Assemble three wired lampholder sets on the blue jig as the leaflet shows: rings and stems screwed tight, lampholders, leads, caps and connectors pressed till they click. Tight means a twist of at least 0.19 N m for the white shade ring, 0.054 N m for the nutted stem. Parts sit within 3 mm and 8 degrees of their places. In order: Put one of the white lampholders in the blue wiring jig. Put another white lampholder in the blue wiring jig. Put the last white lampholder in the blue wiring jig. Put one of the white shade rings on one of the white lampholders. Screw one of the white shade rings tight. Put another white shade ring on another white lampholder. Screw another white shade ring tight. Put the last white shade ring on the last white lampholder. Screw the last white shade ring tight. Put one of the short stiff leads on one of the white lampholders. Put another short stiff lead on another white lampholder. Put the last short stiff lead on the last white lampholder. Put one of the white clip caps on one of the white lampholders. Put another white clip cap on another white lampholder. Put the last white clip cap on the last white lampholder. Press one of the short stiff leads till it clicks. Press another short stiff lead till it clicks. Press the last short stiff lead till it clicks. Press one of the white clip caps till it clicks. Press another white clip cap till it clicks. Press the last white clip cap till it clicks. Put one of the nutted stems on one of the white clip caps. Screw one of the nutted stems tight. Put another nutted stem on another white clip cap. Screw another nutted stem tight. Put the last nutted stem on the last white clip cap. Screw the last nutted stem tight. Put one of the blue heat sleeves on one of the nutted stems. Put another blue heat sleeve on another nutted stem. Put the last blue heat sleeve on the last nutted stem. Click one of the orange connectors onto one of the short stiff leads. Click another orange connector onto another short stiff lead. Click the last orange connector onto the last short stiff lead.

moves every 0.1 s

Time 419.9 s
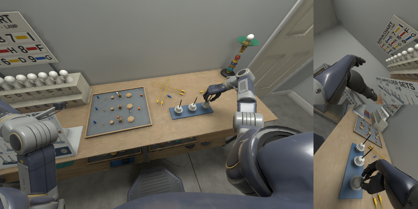C554 R592649371500600500401499515014t515532625i524561625m506561625r490540566l479539559e592599300 L371578297424562518554576465096t515512623i521394624m504394625r487393622l472396602e415623225 E489554

hold
R500500499
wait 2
Rt500504500i500497500m500496500
Rt500506500i500495500m500495500
R500499499500502500500i500495500m500495500
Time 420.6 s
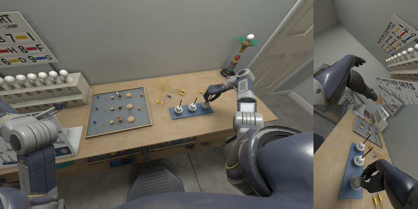C554 R592649371500600500401500516006t515536625i524558626m506557625r490540566l479539559e592599301 L371578297424562518554577465096t515512623i521394624m504394625r487393622l472396602e415623225 E489554

R500499499500504500500t500505500i500495500m500495500
R500499499500508500500t500500499i500495500m500495500
R499499499500514500500i500494500m500497500
R499500498500530499500t500506498i499498499m500498499
R499500498500546499500t501511497i498498498m500498498r500500498l500500498e488539460
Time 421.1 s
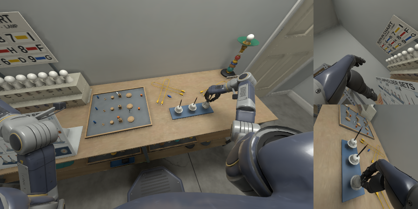C554 R592649371501600500413501549001t514537624i524553626m507554626r490540566l479539559e590606293 L371578297424562518554576465096t515512623i521394624m504394625r487393622l472396602e415623225 E489554

R500499498501554500500t502514496i498498498m499497497r500500497
R499499499501556500500i499496498m499495497l501500497
R498499499500557500500r500500497
R498499500500557500500r500500497l501501498
R498499501500555500500t502510497r500500497l500500498
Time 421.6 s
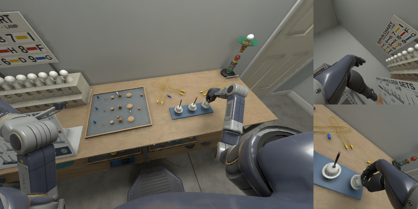C553 R592650371500600499500501600000t514540624i524554625m506553624r490540561l479540555e576624276 L371578297424562518554576465096t515512623i521394624m504394625r487393622l472396602e415623225 E489554

R498498501501552499500e473509498
R499499501500552499500r500500497l500500498
R499499501500554500500
R500499501500555499500
R500499501499556499500r499501498l500501498
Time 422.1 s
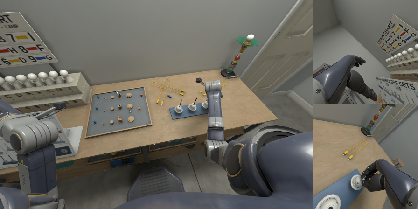C553 R591650371500600500585500553000t514540624i524554625m506552624r491540558l479540553e566625280 L371578297424562518554576465096t515512623i521394624m504394625r487393622l472396602e415623225 E489554

R501499501499557499500
R501499501499557499500
R501498500499543499500r500501499l500501499
R500498499499520500500
hold
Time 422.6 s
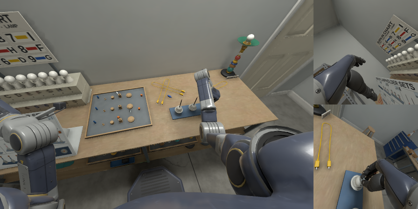C554 R592650371500600500599500485000t514540624i524554625m506552624r490541556l478542551e563616298 L371578297424562518554576465096t515512623i521394624m504394625r487393622l472396602e415623225 E489554

Rr500502499
Rr500501500
R500499499499498500500t502508497i498496498m500499499l500500501
R500499499500496500500t501501499i499501499m501503500r500498503l500500503
R501499499500481500500t501494500i500505500m501507501r500498506l501498506
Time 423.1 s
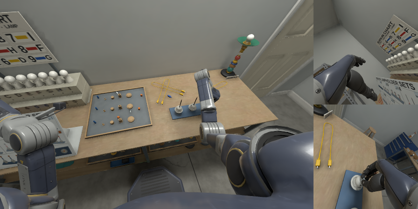C554 R591650371500600500600500491000t514540624i524556625m506554624r490541558l478542553e563616297 L371578297424562518554576465096t515512623i521394624m504394625r487393622l472396602e415623225 E489554

R501499499500459500500t501492500i500505500m501508501l501498507
R500499498500446500500t501493501i500505501m500508502e510522457
R499500498500442500500t500496501r500500502l500499503
R500500499500442500500i500501500m500501500r500500502
R500499499501444500500r500500502e510506475
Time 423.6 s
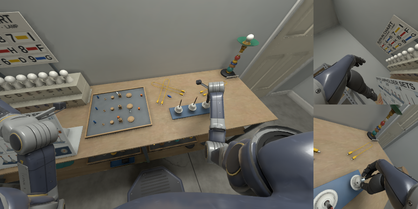C553 R591650371501600499560500580014t515532625i524561625m506562625r490540564l478539559e567626279 L371578297424562518554576465096t515512623i521394624m504394625r487393622l472396602e415623225 E489554

R500499499501446501500t500501500r500500502e524499482
R501500499500447501500m500499500r500500502e532493491
R502500498500446501500
R501500499500444501500
R501500499500442501500
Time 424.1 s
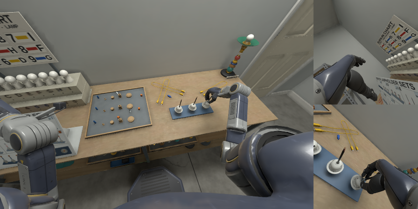C553 R592650371501600500463501593013t515533625i524561625m506561625r490540566l478539559e581621277 L371578297424562518554577465096t515512623i521394624m504394625r487393622l472396602e415623225 E489554

R501499499500441501500
R500499500500442501500
R500498500500445501500
R500498499500450501500
R499497499500468501500
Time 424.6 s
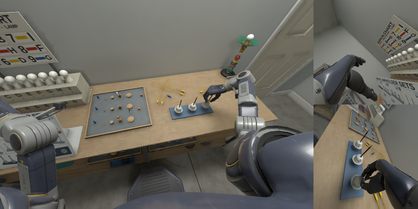C554 R592650371500600500402500520013t515533625i524561625m506561625r490540566l478539559e593601297 L371578297424562518554577465096t515512623i521394624m504394625r487393622l472396602e415623225 E489554

R499497499500488501500
hold
R500499498500500500500
Rt500503500i500498500m500497500
Rt500506500i500495500m500495500
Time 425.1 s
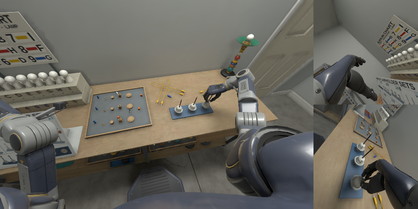C554 R592649371500600500401500515010t515534625i524560625m506559625r490540566l478539559e593598300 L371578297424562518554577465096t515512623i521394624m504394625r487393622l472396602e415623225 E489554

R499500500500501500500m500495500
R499499500500502500500t500506500i500495500m500495500
R499499499500504500500t500500499i500495500m500495500
R500499499500507500500i500495500m500499500
R500500499500512500500t500506499i500499500m500498499
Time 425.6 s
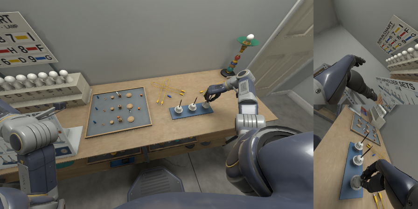C554 R592649371500600500403500523003t515536625i524553626m507555626r490540566l478539559e593600298 L371578297424562518554577465096t515512623i521394624m504394625r487393622l472396602e415623225 E489554

R500500498500527499500t500512498i499499499m499497498r500500499l500500499
R500500498500543499500t500513497m499496498r500500497l501500497e492537460
R499499498501552500500t501512496i499497498m499495497
R498499499501556500500t502511496i499495498m500494497r500500497l501501497
R498499499500557500500t502511496r500500497l501501497
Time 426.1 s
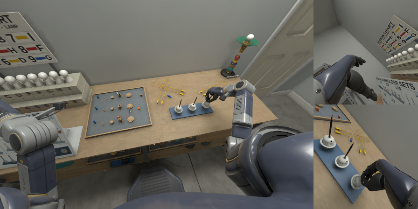C553 R592650371501600500455501589000t515540624i524554625m506554625r490540562l479540556e586617280 L371578297424562518554577465096t515512623i521394624m504394625r487393622l472396602e414623226 E489554

R498499500500557500500t502512495
R498499500501556500500r500500497l500500498
R498499500501555499500t502512496r500500497l500500498e469512497
R499499501500554499500l500500498e469507509
R499499501500554499500
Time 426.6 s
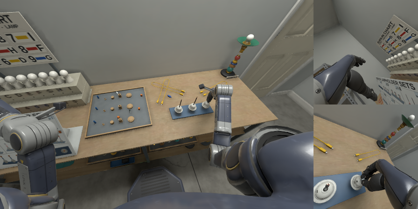C553 R592650371499600500554500584000t515540624i524554625m506554625r491540558l479540553e570626275 L371578297424562518554577465096t515512623i521394624m504394625r487393622l472396602e415623226 E489554

R499499500499555499500r499501498l500501499
R500499501499556499500
R501499501500557499500
R501499500500558499500r500502499l500501499
R500499500499545499500
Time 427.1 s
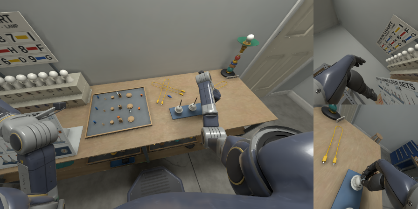C554 R592650371500600501600500496000t515540624i524554625m506554625r490542556l478541551e564619293 L371578297424562518554576465096t515512623i521394624m504394625r487393622l472396602e415623225 E489554

R500499499499522499500
hold
hold
hold
R501499499499497501500t501510496i498497498m500496498l500500501
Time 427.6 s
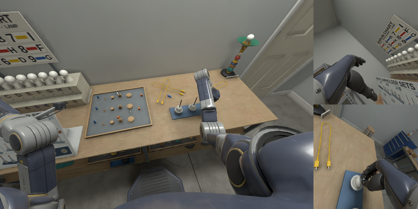C554 R591650371500600500599500486000t515540624i524554625m506553625r490542556l478542551e563616298 L371578297424562518554576465096t515512623i521394624m504394625r487393622l472396602e415623225 E489554

R501499499499492501500t501503498i499501499m500501499r500499502l501498502
R501499499500473500500t501495500i500505500m500506500r500498505l500499504
R501499499500452500500t500493500i500506500m500507500r500498509l500498505e511521461
R500499498500443500500t500493501i500505501m500507501l500499504
R499500498500441500500l500500502
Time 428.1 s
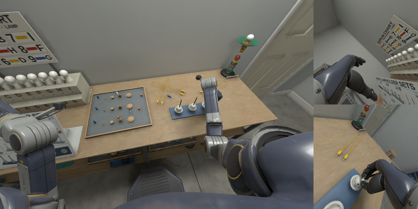C554 R591650371500600499584501555012t515533624i524561625m506561625r490540565l478539557e566623285 L371578297424562518554577465096t515512623i521394624m504394625r487393622l472396602e415623225 E489554

R500500499501443500500t500498500m500501500r500500502l501500502
R500499499501445500500e515504478
R500499499501446501500e529496485
R501499499500447501500l500500502
R502500499500446501500
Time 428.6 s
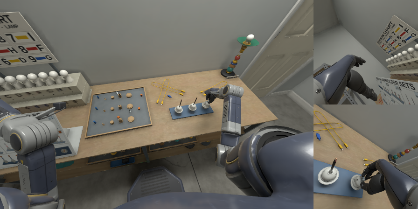C553 R592650371501600499496501600014t515532624i524561626m506561625r490540566l479539559e576624274 L371578297424562518554577465096t515512623i521394624m504394625r487393622l472396602e415623225 E489554

R501500499500445501500
R501499499500443501500
R500499500500442501500
R500499500500443502500
R500498500500447502500
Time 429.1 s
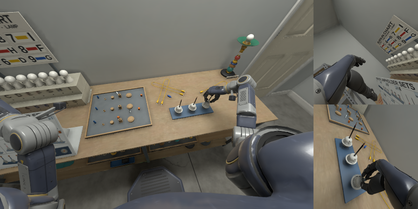C554 R592650371500600500411500546014t515532624i524561626m506561625r490540566l478539560e591609289 L371578297424562518554577465096t515512623i521394624m504394625r487393622l472396602e415623225 E489554

R500497499500455501500
R500497499500474500500
R499498499500491500500
hold
hold
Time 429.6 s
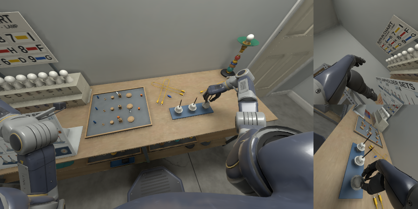C554 R592650371500600500401500514014t515532624i524561626m506561625r490540566l478539560e593598300 L371578297424562518554577465096t515512623i521394624m504394625r487393622l472396602e415623225 E489554

R500499499501501500500t500504500i500494499m500496500
hold
R500500499500503500500t500504500i500494500m500496500
R500500499500505500500t500504500i500496500m500496500
R500499499500508500500t500499500i500496500m500496500e503506492
